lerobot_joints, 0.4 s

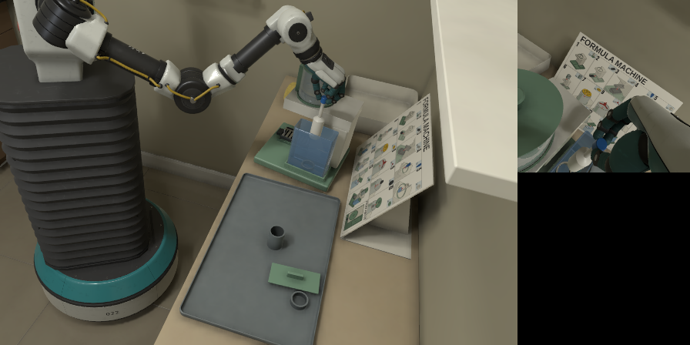R joints 57 8 81 -3 -97 24, 652 -311 1047, 8 13 -99, 89 -46 1, 10, tips 16 34 124, 24 58 125, 6 59 125, -10 43 56, -22 42 51. Torso joints 319. Base. Camera 158 -1181 1633, 27 69 -67, 96 -27 11
{"j1.pos": 57.0, "j2.pos": 7.8, "j3.pos": 81.1, "j4.pos": -2.7, "j5.pos": -96.9, "j6.pos": 24.3, "grip.pos": 10, "thumb_x.pos": 15.5, "thumb_y.pos": 33.5, "thumb_z.pos": 123.8, "index_x.pos": 23.7, "index_y.pos": 58.1, "index_z.pos": 125.1, "middle_x.pos": 6.2, "middle_y.pos": 58.9, "middle_z.pos": 124.9, "ring_x.pos": -10.0, "ring_y.pos": 42.7, "ring_z.pos": 55.7, "little_x.pos": -21.8, "little_y.pos": 41.5, "little_z.pos": 50.8, "t1.pos": 318.6, "forward.pos": 0.0, "left.pos": 0.0, "turn_left.pos": 0.0}

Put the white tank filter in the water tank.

{"j1.pos": 49.7, "j2.pos": 7.6, "j3.pos": 80.9, "j4.pos": -3.0, "j5.pos": -89.5, "j6.pos": 25.4, "grip.pos": 0, "thumb_x.pos": 16.5, "thumb_y.pos": 45.3, "thumb_z.pos": 119.9, "index_x.pos": 22.5, "index_y.pos": 52.2, "index_z.pos": 123.1, "middle_x.pos": 6.2, "middle_y.pos": 52.0, "middle_z.pos": 120.9, "ring_x.pos": -10.2, "ring_y.pos": 42.5, "ring_z.pos": 55.7, "little_x.pos": -21.5, "little_y.pos": 41.5, "little_z.pos": 50.9, "t1.pos": 318.6, "forward.pos": -0.2, "left.pos": 0.0, "turn_left.pos": 0.0}
